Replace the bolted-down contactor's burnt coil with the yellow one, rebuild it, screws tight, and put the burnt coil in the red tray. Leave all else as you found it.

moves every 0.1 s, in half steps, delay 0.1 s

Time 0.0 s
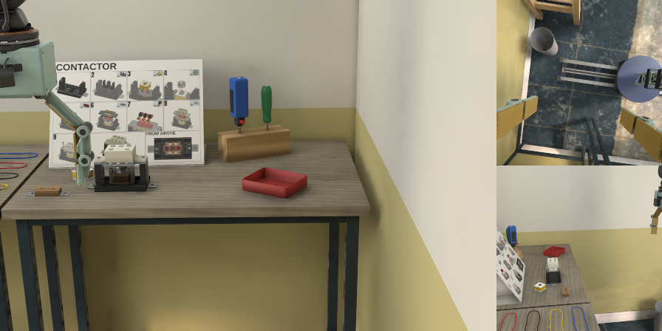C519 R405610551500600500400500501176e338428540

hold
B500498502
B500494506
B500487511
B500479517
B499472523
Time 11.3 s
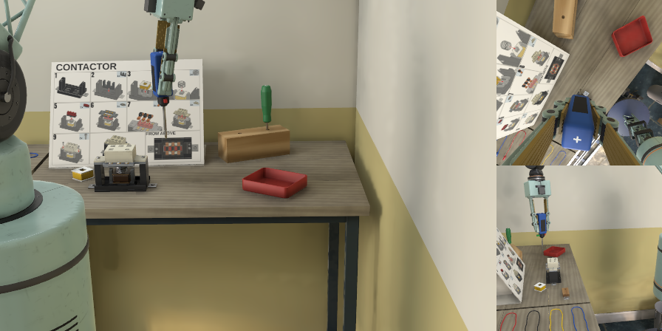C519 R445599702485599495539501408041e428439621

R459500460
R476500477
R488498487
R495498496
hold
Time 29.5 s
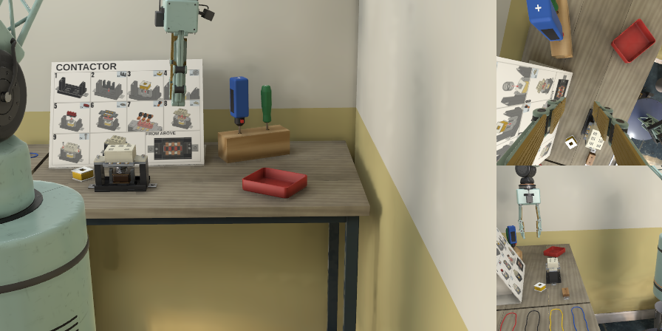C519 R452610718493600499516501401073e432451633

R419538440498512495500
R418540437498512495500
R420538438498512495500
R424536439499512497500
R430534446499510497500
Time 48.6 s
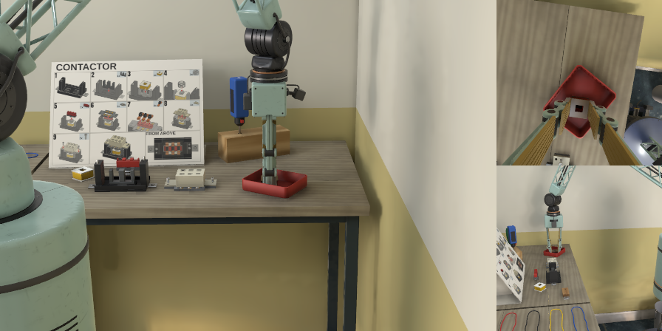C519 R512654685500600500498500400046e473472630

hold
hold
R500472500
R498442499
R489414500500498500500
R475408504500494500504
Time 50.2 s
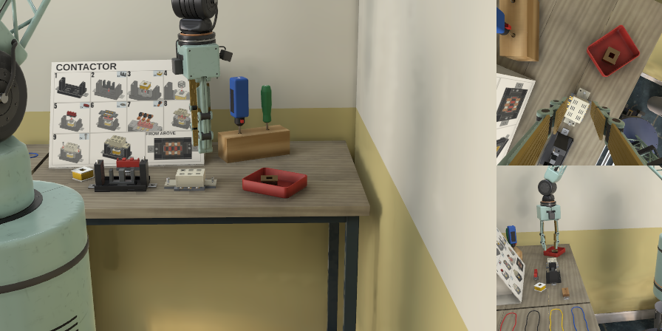C519 R468633694501600500530500405056e440452631

R388500524501476503500
R388504524501476504500
R390504523501478504500
R390504525499478504500
R388502524501476504500
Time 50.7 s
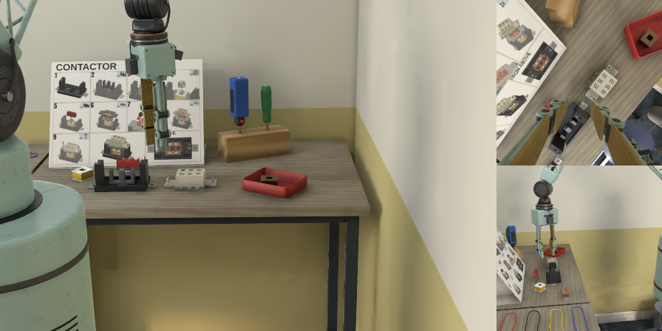C519 R440633700501600500550499413056e422451635

R390502525501476504500
R390502523501476503500
R390502523501476503500
R392502524501478504500
R401502523501480504500
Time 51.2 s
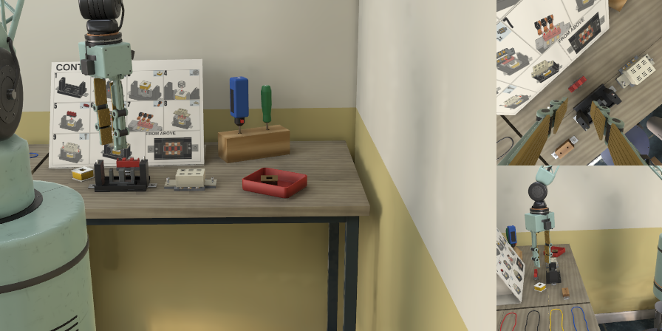C519 R408633706502600500569499428056e400452640

R424502518501484504500
R447500511501488503500
R470500507
R482500504501496504500
R493500502
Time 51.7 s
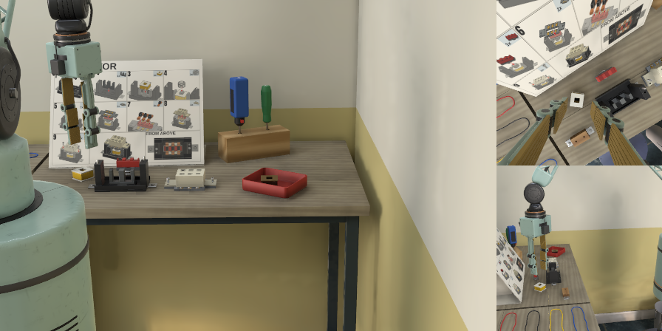C519 R393634710501600500576499435056e393453641

hold
hold
hold
R500524500
R500552500
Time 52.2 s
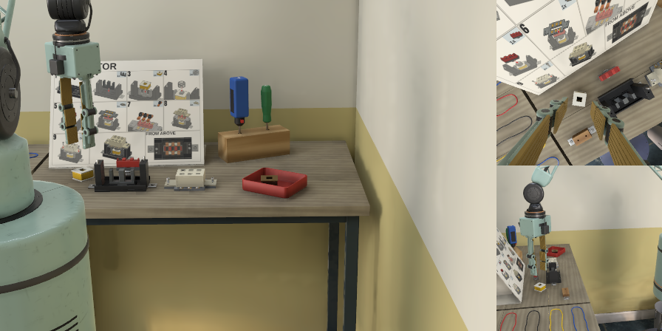C519 R392634710500600500577500436056e393453641

R500578500
R500584500
R500574500
R500556500
R500528500503500499500
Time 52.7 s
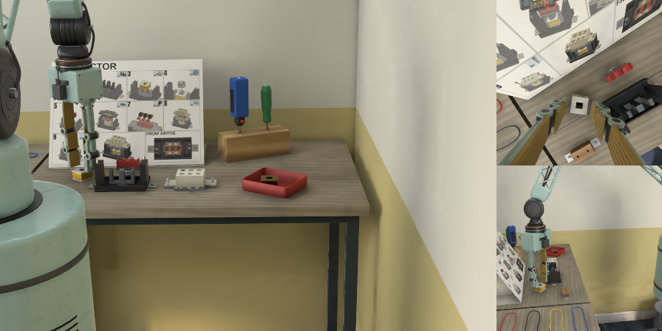C519 R392651710499600499577500436056e393465651

hold
hold
hold
hold
R500500500500500500471
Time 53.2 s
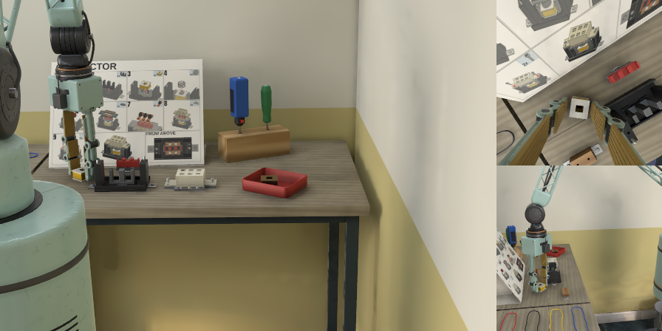C519 R392655710500600500577500436056e392467653

hold
hold
hold
hold
hold
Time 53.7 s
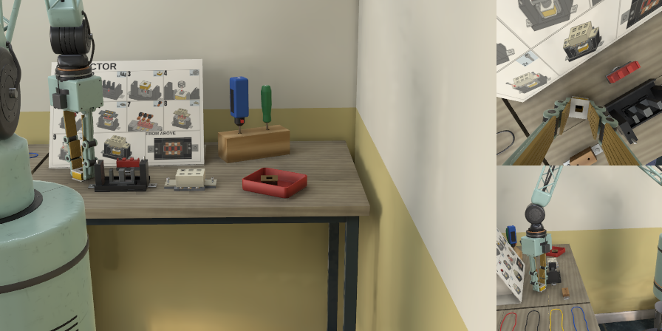C519 R392655710500600500577500436039e392467653

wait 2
R500486500500504500500
R500468500500508500500
R501450498500518500500
R500440500498528499500
R500434500498534499500
R503434499498536499500
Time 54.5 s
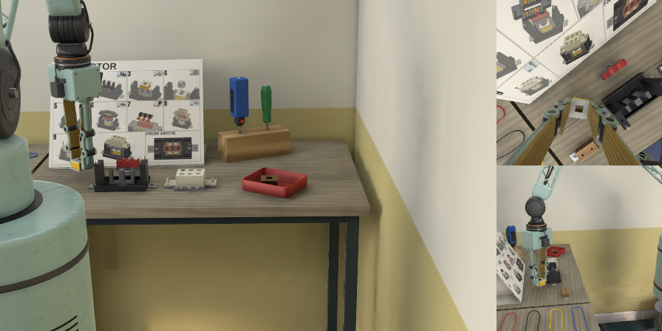C519 R392644710500600500566500425039e392458646

R512444491497538501500
R523460483499538502500
R538480471500538500500
R549492462500536500500
R555498458498536499500
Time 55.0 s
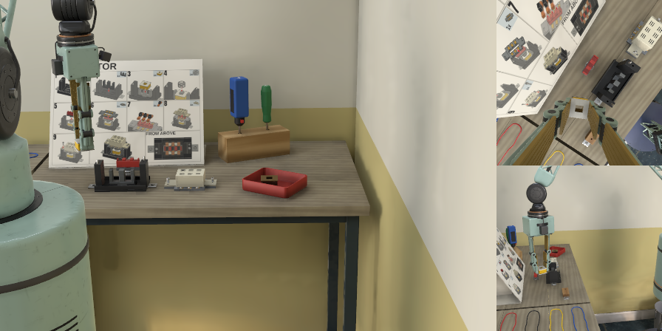C519 R398633705500600501537501407039e397450639

R555500458498538499500
R552500459498536499500
R550500460498534499500
R538500469496526499500
R524502479497518497500
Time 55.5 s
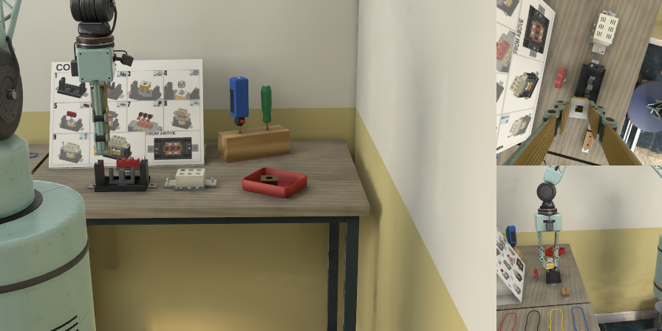C519 R411634695499600501505501400039e407447635

R514500490497510497500
R509500493499506497500
hold
hold
hold
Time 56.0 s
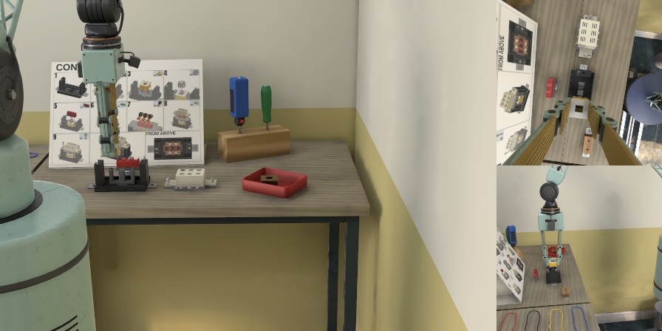C519 R414634693500600500498500400039e407447634

hold
hold
R519504500
R534510499
R534524499
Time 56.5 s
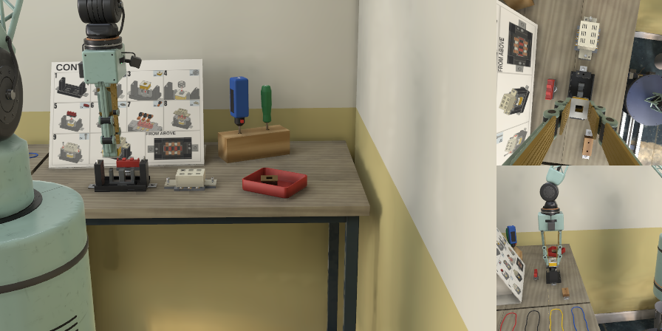C519 R418635693500600500498500400039e409448635

R522534499
R510540501
R504536499
R500530500
R500524500
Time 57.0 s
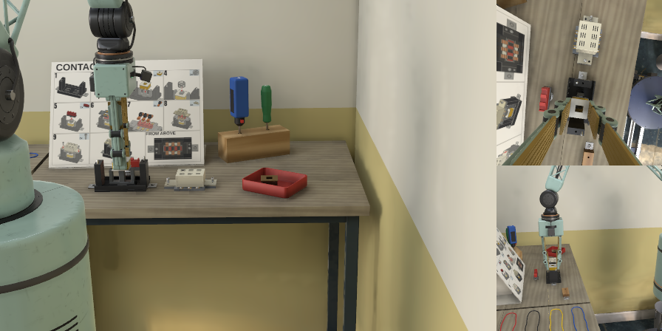C519 R421644693500600500498500400039e412454641

R498524499
R498526499
R500524500
R500520500
R500514500
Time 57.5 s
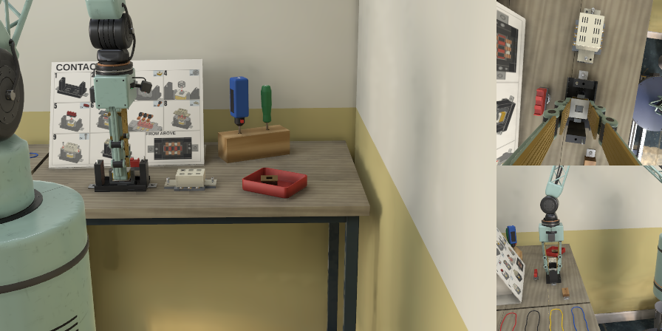C519 R420650693500600500498500400039e413458644

hold
hold
R501502498500500500515
hold
hold
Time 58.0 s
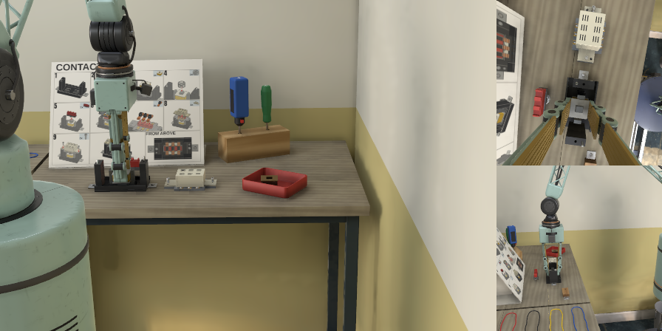C519 R420651692500600500498500400039e413458645

R500502500
hold
hold
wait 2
R500478500
R499454502500500500492
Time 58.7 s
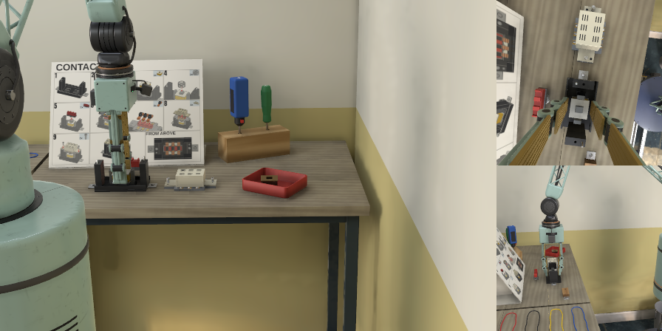C519 R420651692500600500498500400054e413459645

R500438506
R500444517
R503464541
R502482566
R501500581
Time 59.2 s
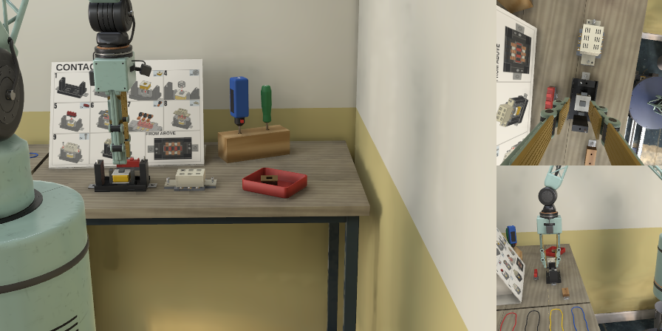C519 R421638698500600500498500400046e412453640

R500502578
R500500559
R501502540
R500502523
R500502517
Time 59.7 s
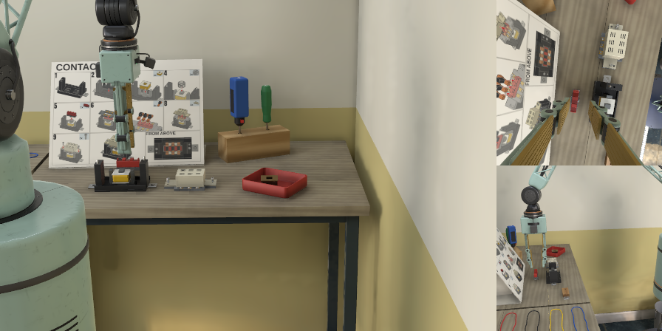C519 R421638714500600499498499400046e411459645

hold
hold
hold
R500520500
R502542501
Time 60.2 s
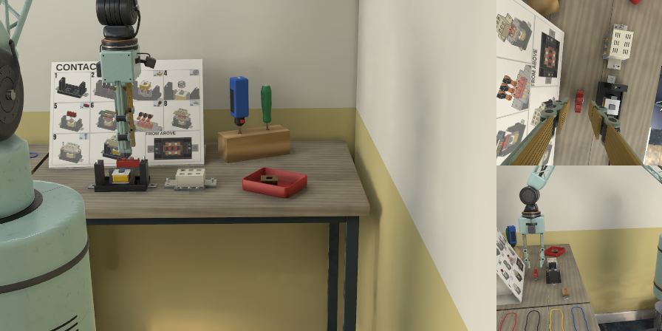C519 R421638715500600500498500400046e411460646

R501560503
R500560500
R500554500
R500546500
R500526500
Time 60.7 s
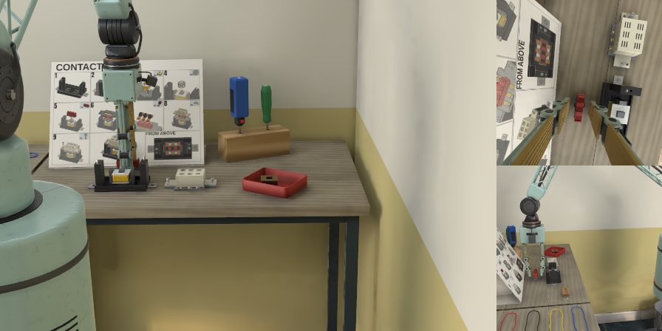C519 R421653715500600499498499400046e412470653

hold
hold
R500500500502500501469
hold
R500500500500500500500
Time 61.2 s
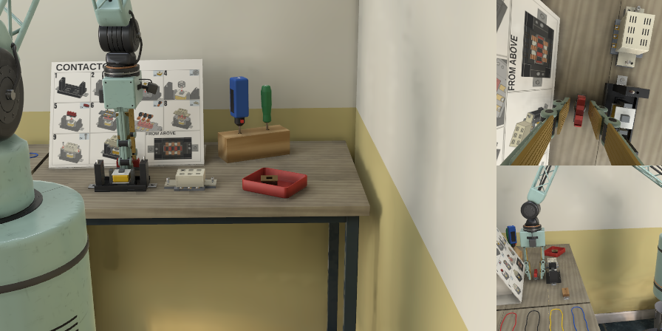C519 R421655715500600500498500400046e412470654

hold
R500500500
hold
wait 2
R500478500
R501456498
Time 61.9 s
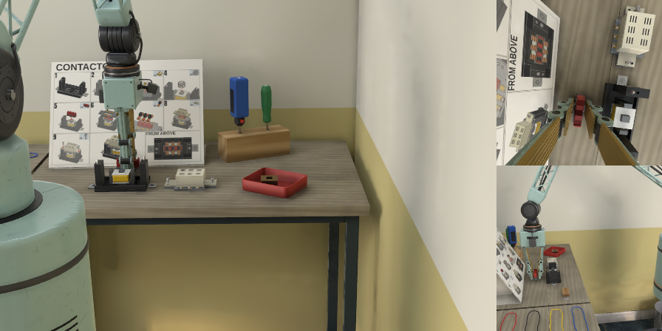C519 R421654715500600500498500400027e412469653

R500436494
R500436487
R499452468
R497472448
R497492429
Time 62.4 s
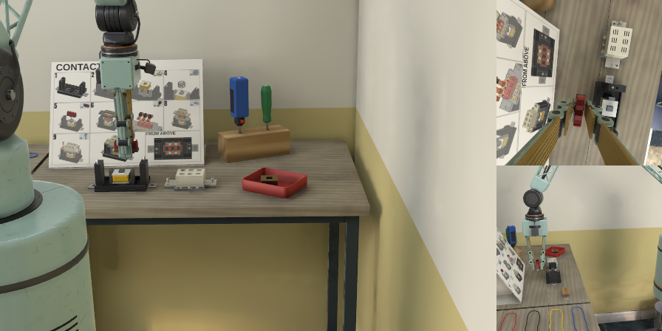C519 R421641711500600501498501400027e412460646

R498500421
R498500432
R498502451
R500500468
R500500481
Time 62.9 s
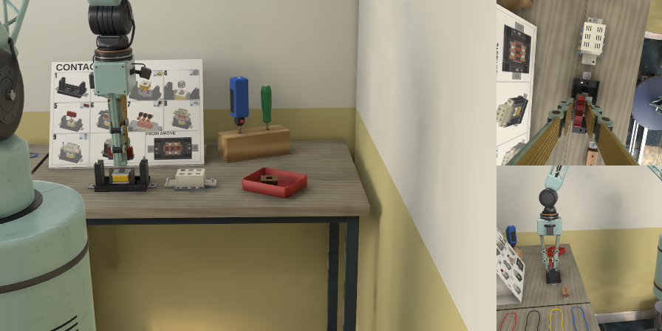C519 R420641694500600501498501400027e412452639

R501500492
hold
R500500500
hold
hold
R500508500
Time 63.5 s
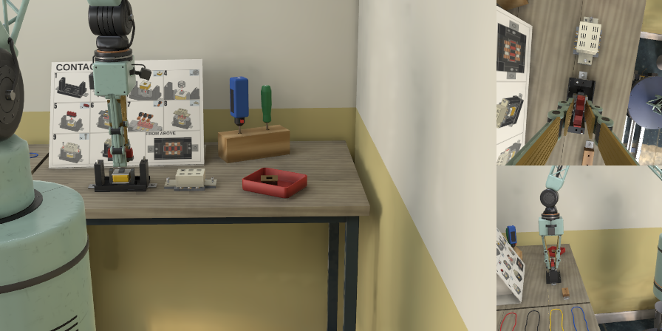C519 R420641693500600500498500400027e412452639

R500516500
R500520500
R500516500
hold
R500504500
